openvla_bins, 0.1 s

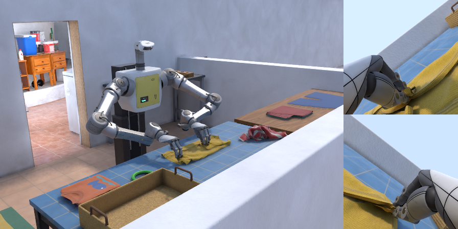R 44 232 1933, 41 90 -14, 58 -37 -73, 0, tips 17 42 135, 26 55 136, 9 56 136, -11 51 131. L 209 176 2121, 34 93 -15, -50 32 80, 0, tips 17 -42 135, 26 -55 136, 9 -56 136, -11 -51 131. Base. Camera 810, -3 -96 -28

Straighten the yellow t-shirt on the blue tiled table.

126 132 132 122 129 124 0 128 128 127 128 128 128 128 128 128 128 128 128 127 130 131 124 129 125 0 128 128 128 128 128 128 128 128 128 128 128 128 128 128 128
